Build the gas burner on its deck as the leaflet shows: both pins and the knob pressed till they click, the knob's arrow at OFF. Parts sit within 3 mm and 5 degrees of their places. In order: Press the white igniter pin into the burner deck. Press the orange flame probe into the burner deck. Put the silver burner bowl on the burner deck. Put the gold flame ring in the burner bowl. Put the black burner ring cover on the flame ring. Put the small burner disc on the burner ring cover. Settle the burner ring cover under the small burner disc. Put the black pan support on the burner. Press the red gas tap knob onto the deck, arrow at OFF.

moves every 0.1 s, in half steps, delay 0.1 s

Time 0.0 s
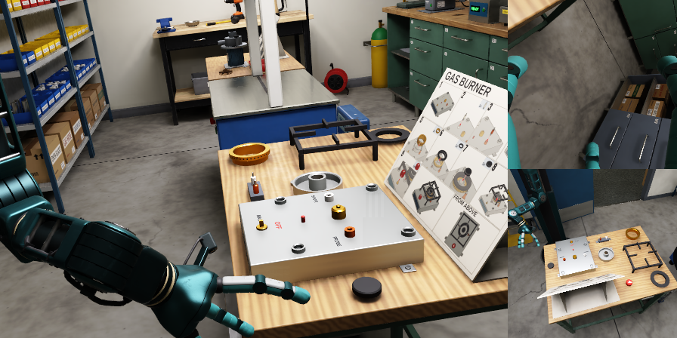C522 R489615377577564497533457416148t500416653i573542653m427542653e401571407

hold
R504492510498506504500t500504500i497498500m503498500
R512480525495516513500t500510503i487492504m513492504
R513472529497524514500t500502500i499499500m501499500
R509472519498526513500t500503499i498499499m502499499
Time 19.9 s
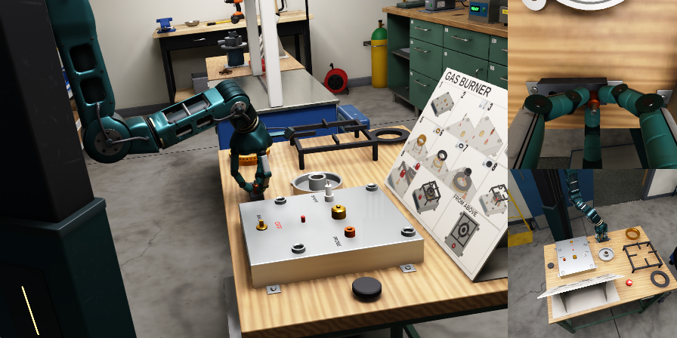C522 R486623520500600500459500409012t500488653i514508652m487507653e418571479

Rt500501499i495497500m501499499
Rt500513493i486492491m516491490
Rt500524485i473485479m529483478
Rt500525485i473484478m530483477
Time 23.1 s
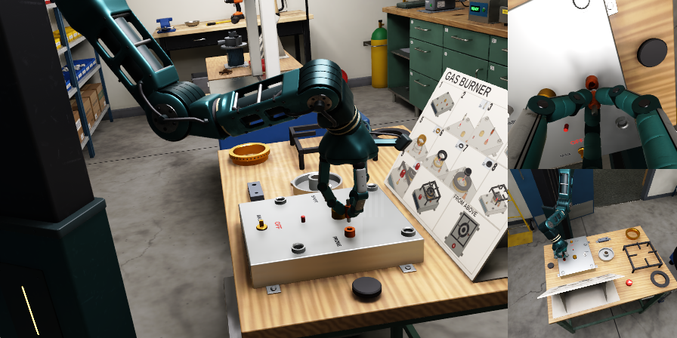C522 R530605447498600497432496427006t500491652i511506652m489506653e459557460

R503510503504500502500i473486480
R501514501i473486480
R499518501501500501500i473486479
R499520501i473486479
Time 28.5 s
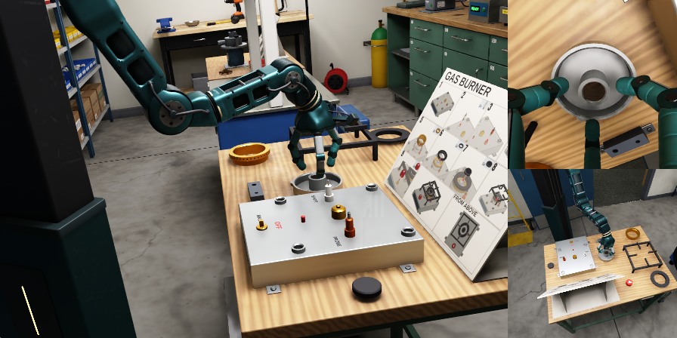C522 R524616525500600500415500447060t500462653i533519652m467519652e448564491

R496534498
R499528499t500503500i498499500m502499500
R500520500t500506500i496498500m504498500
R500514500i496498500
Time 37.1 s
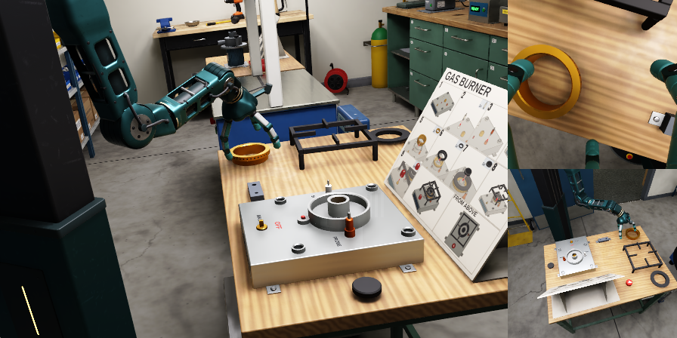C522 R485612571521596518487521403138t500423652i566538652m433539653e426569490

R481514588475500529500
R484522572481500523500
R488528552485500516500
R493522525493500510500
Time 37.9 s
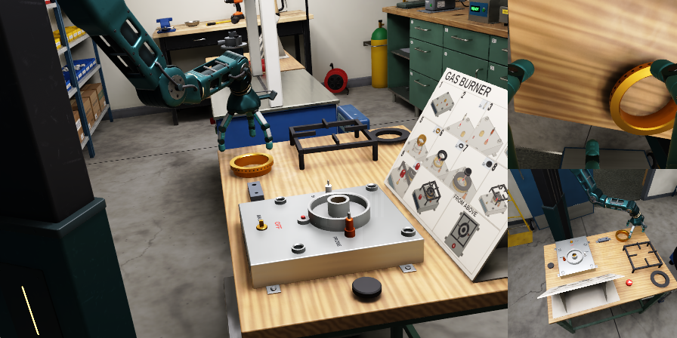C522 R480618589500600499484499401138t500423652i566538652m433539653e441557517

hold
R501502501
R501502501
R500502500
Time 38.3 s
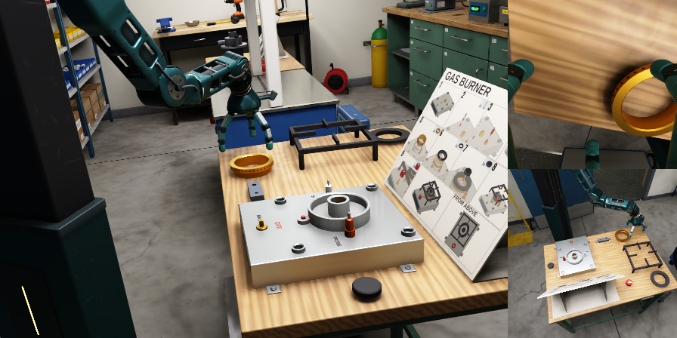C522 R480618589500600500484500401138t500423652i566538652m433539653e441557516

hold
hold
R504486466499500499500
R509474430
R510478407
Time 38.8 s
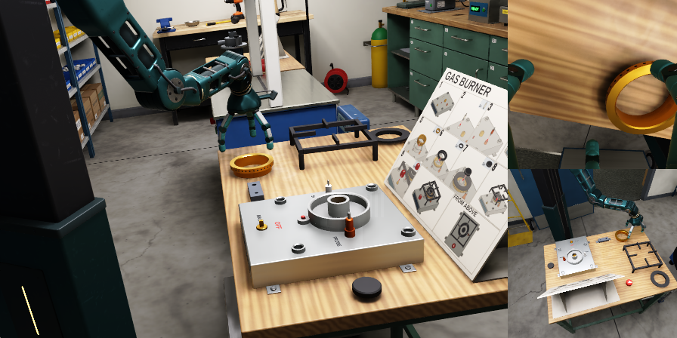C522 R481617584501600499484499401138t500423652i566538652m433539653e441558515

R508492406
R506508427501500501500
R505520455
R504518480
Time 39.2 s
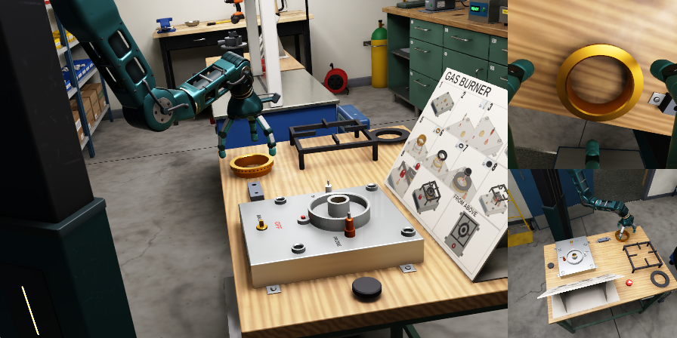C522 R482616568500600501484501401138t500423652i566538652m433539653e436565502

hold
R500500500
hold
R499500499
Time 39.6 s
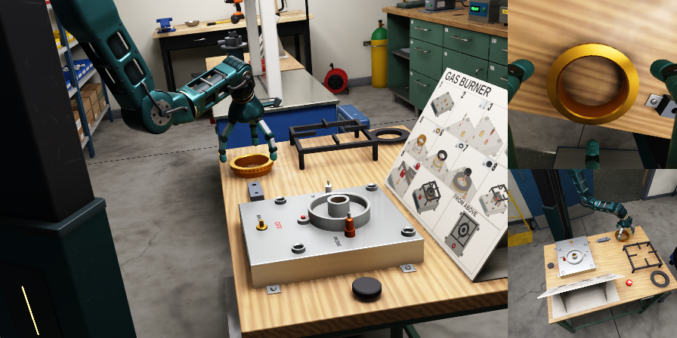C522 R483617566500600500484500401138t500423652i566538652m433539653e436566500

R499514499
R499526499
R500530500
R500526500t500503500i497499500m502499500
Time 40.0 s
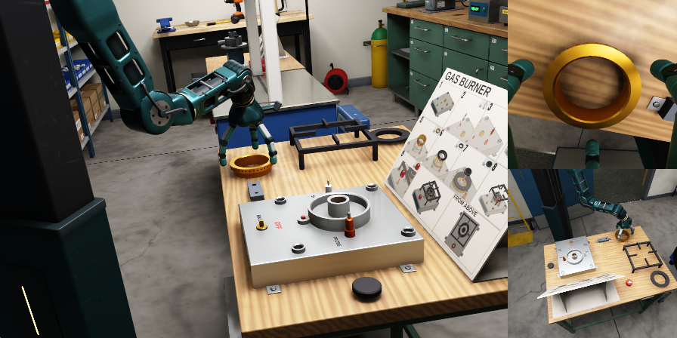C522 R482621566500600500484500401138t500423652i566538652m433539653e435566500

R500520500t500505500i496497500m504498500
R500514500i496497500
R500506500t500503500i496498500m504498500
R500502500t500502500i496498500m503498500
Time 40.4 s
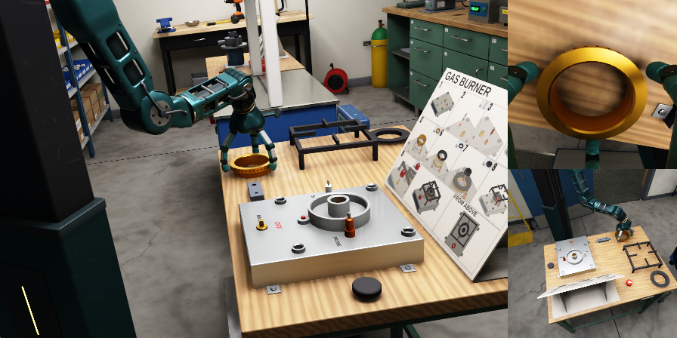C522 R482625566500600500484500401128t500428653i562536652m437537653e435566500

Rt500502500i496497500m504498500
Rt500502500i496497500m504498500
Rt500503500i496497500m504498500
Rt500503500i499500500m504498500
Rt500503500m504498500
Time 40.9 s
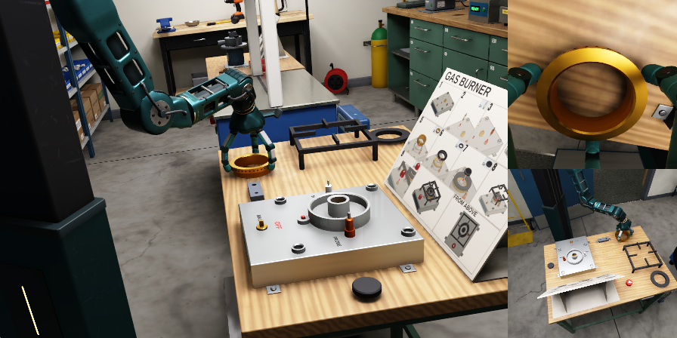C522 R482625566500600500484500401118t500431653i558533652m442534653e435566499

Rt500499500i499499500m500500499
Rt500506501i489494501m509495501
Rt500514501i479488500m518489501
Rt500520500i473484498m526485499
Ri474485499
hold
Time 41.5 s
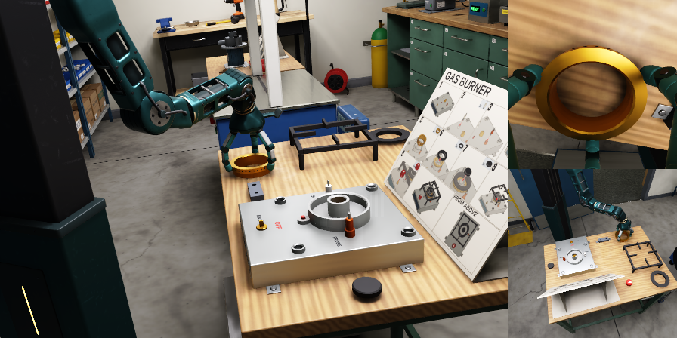C522 R482625566500600500484500401113t500434653i556532652m444532653e435566499

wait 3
R503482494
R508464482
R522452456499502499500
R533448429499504499500
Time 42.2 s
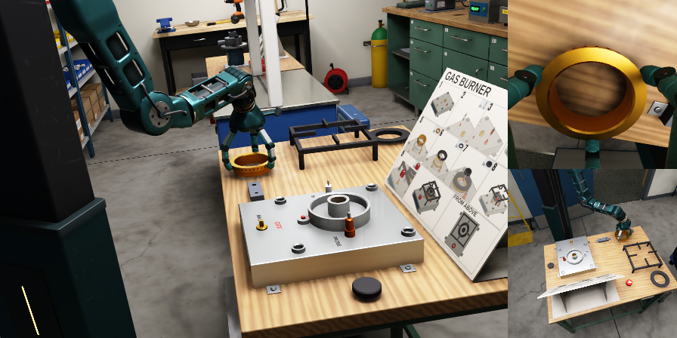C522 R483622564500600500484500401113t500434653i556532653m444532653e435566498

R539452410500506500500
R541458406500506500500
R542462404499506499500
R542462407499508499500
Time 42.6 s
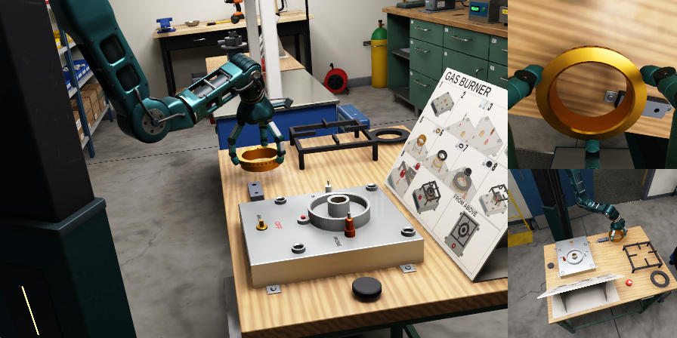C522 R490614547500600500481500402113t500434653i556532653m444532653e434568492

R542462407500508500500
R538462405499508501500
R538462405497508500500
R541460406499506499500
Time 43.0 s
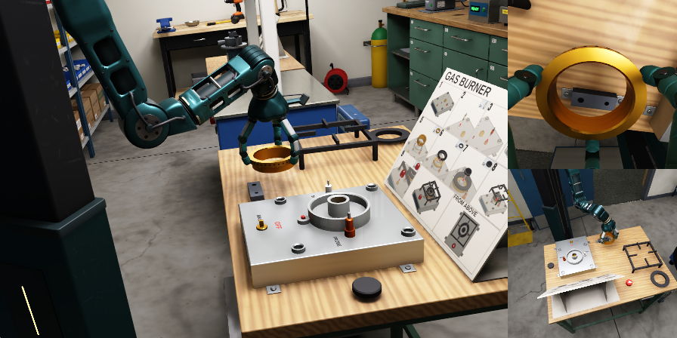C522 R499607528500600500475500403113t500434653i556532653m444532653e436568486

R541460406499506499500
R541462406499506499500
R542464407497506500500
R544466406499508501500
